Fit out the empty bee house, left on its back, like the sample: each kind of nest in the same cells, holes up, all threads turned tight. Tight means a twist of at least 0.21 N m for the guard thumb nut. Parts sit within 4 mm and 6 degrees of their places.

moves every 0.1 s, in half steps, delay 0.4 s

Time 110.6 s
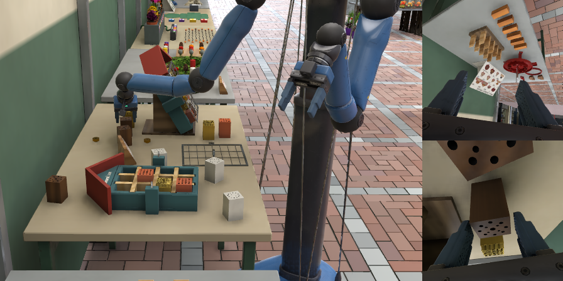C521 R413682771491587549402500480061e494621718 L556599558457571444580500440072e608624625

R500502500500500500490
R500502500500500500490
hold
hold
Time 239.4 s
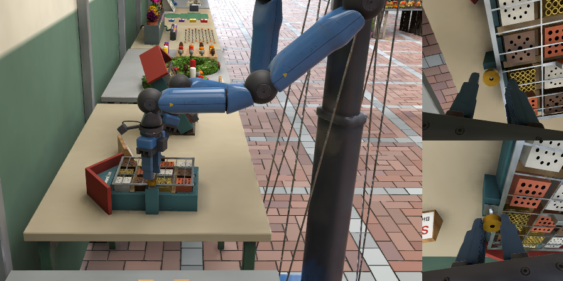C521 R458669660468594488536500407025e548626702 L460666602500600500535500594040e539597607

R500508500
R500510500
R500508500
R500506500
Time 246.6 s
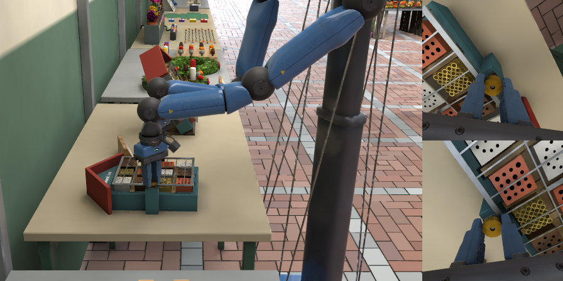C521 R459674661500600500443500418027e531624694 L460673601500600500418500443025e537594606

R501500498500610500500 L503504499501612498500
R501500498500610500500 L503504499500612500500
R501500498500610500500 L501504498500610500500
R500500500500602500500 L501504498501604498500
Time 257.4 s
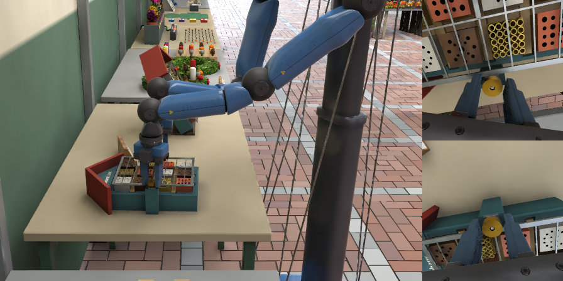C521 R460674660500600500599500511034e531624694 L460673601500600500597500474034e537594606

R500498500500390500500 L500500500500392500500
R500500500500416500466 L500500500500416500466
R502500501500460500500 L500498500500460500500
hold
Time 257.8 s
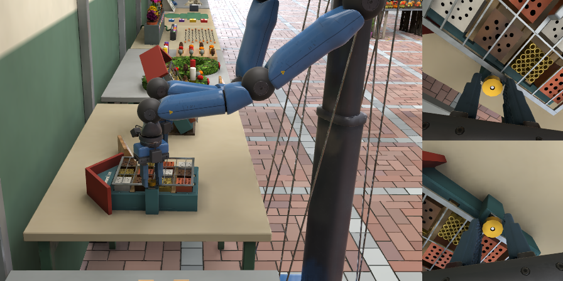C521 R459674660500600500549500587034e531624694 L460673601500600500577500564034e537594606

hold
hold
hold
R500500500500526500500 L502500501500526500500
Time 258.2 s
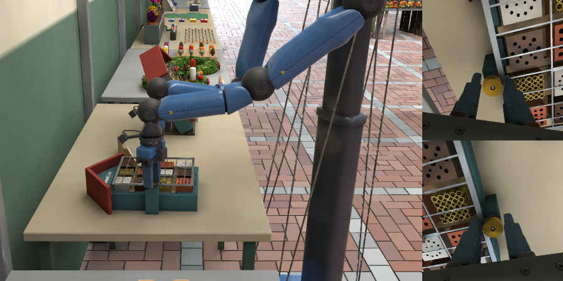C521 R460674660500600500501500600034e531624694 L460673601500600500537500593033e537594606

R500500500500570500500 L502500501500570500500
R500500500500600500500 L502500501500600500500
R500500500500608500500 L502500501500608500500
R500500500500610500500 L502500501500610500500
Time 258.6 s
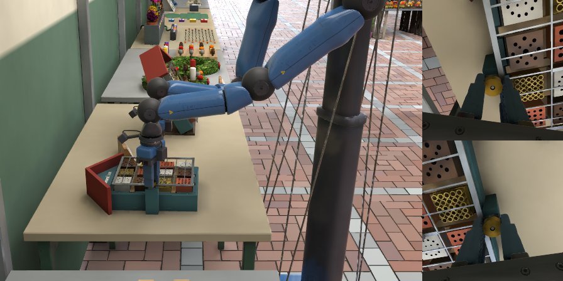C521 R460674660500600500502500600025e531624694 L460673601500600500538500593025e537594606

R500500500500610500500 L502500501500610500500
R500500500500610500500 L502500501500608500500
R500500500500610500500 L502500501500610500500
R500500500500610500500 L502500501500610500500
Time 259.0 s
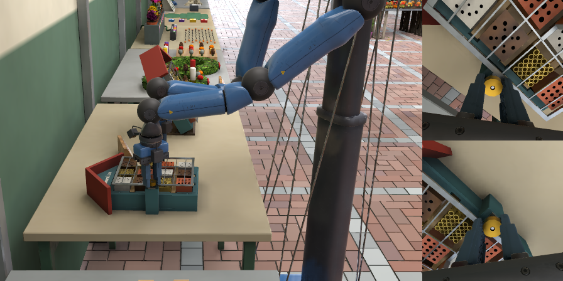C521 R459674660500600500571500570025e531624694 L460673601500600500592500540025e537594606

R500500500500610500500 L502500501500610500500
R502500501500610500500 L502500501500610500500
R502500501500608500500 L502500501502610501500
R502500501500608500500 L502500501502610501500
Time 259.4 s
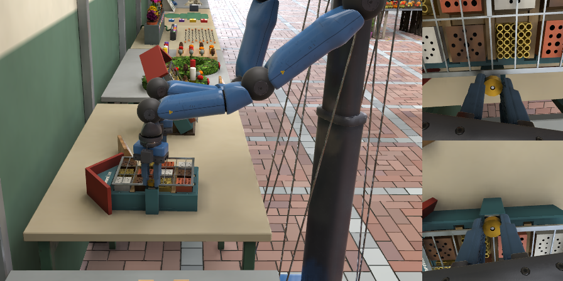C521 R459674660500600500600500493025e531624694 L460673601500600500591500458025e537594606

R502500501500610500500 L502500501500610500500
R502500501500610500500 L502500501500610500500
R502500501500610500500 L503500499501610498500
R502500501500610500500 L503500499501610498500
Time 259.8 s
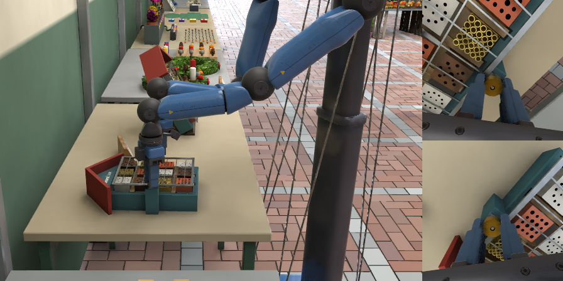C521 R459674660500600500569500428025e531624694 L460673601500600500538500408025e537594606

R502500501500610500500 L503500499500608500500
R502500501500610500500 L503500499500608500500
R502500501500610500500 L503500499500610500500
R501500498500610500500 L503500499500610500500
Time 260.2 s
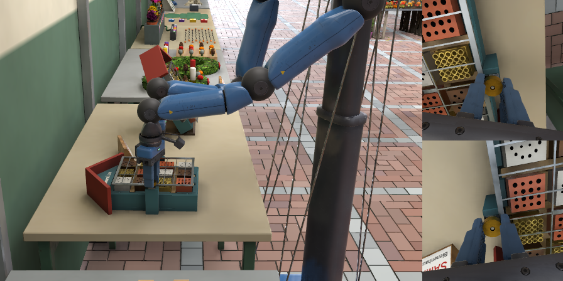C521 R459674660500600500481500402025e531624694 L460673601500600500447500415025e537594606

R501500498500610500500 L503500499501610498500
R500500500500610500500 L503500499501610498500
R500500500500608500500 L502500501500610500500
R501500498500610500500 L503500499500610500500
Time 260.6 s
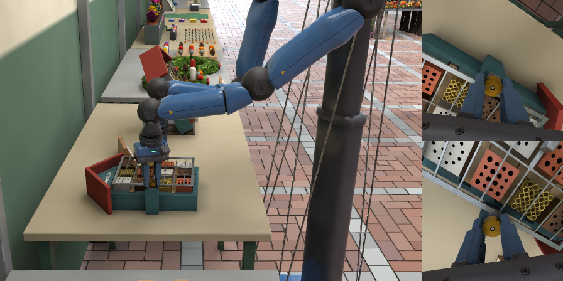C521 R459674661500600500420500440025e531624694 L460673601500600500404500473025e537594607

R501500498500610500500 L503500499501610498500
R500500500500584500500 L502500501501584498500
R500500500500540500500 L502500501500540500500
hold
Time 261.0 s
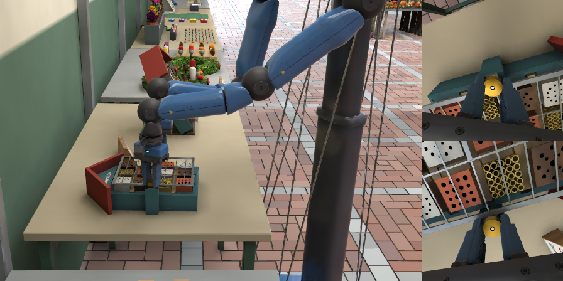C521 R459674661500600500405500530025e531624694 L460674601500600500422500563025e538594606

hold
R500500500500500500510 L502500501500498500510
R500500500500500500509 L502500501500498500509
hold
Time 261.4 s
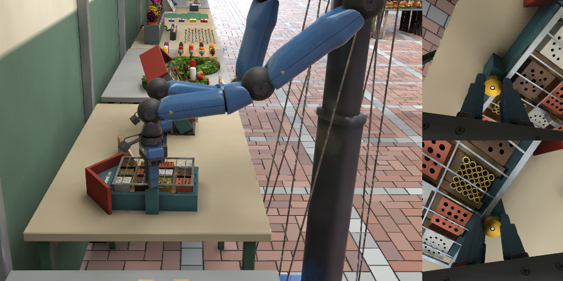C521 R459674661500600500431500572025e531624694 L460674601500600500461500592025e537594606

hold
hold
L498498499500500500500
R500498500500492500500 L498498499500492500500
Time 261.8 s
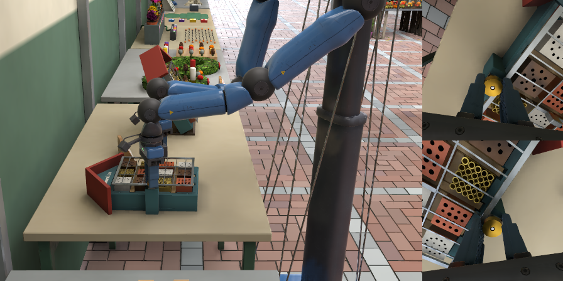C521 R459674661500600500431500572034e531624694 L460674601500600500461500592025e537594606

R500498500500452500500 L500498500500452500500
R500500500500412500500 L500500500500412500500
R501500498500394500500 L500500500500394500500
R503500499500390500500 L500498500500390500500
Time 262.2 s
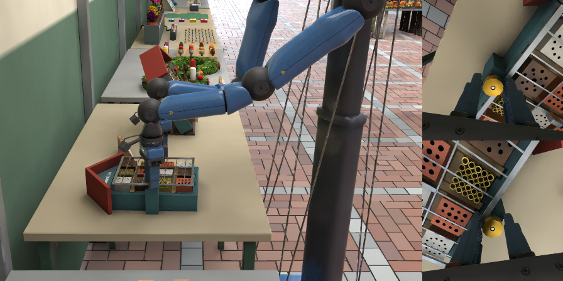C521 R459674661500600500430500571034e531624694 L460674601500600500460500592034e537594606

R502500501500390500500 L500498500500392500500
R500500500500390500500 L500500500500392500500
R500498500500392500500 L500500500500390500500
R500498500500392500500 L502498501500390500500
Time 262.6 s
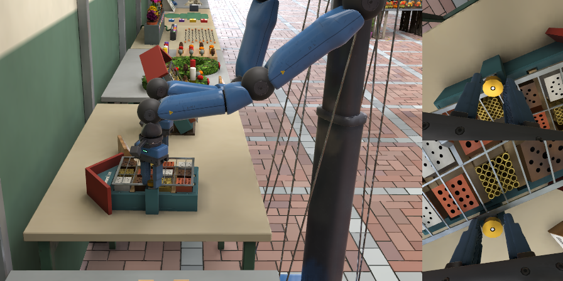C521 R459674660500600500400500502034e531624694 L460674601500600500408500538034e537594606

R500500500500390500500 L502498501500390500500
R500500500500390500500 L500500500500390500500
R502500501500390500500 L500500500500390500500
R502500501500390500500 L500500500501392498500
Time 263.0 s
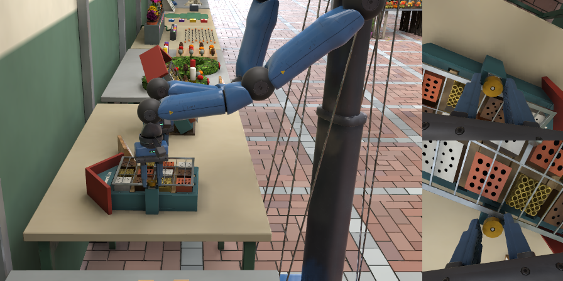C521 R459674660500600500432500427034e531624694 L460674601500600500410500456034e537594606

R500500500500390500500 L502500501501392498500
R500498500500392500500 L500498500498390499500
R500498500500392500500 L500500500498390499500
R500500500500390500500 L500498500500390500500
